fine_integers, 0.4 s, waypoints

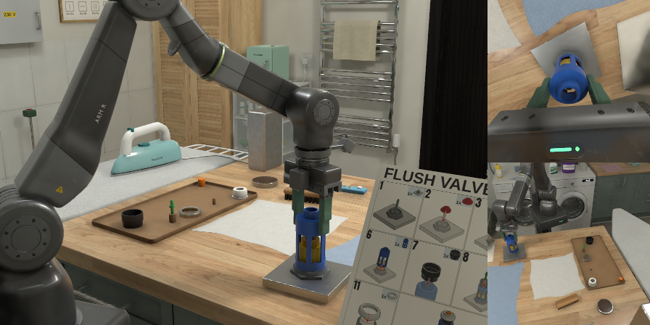R 399 -399 985, 0 0 -100, -51 -86 0, 59. Base. Camera -639 -662 1395, 90 35 -26, 36 -93 -1
39928,-39882,98493,30298,-8299,-47,5853,0,0,0

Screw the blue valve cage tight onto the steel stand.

39911,-39870,98413,30420,-7907,-85,7153,-26,-10,0
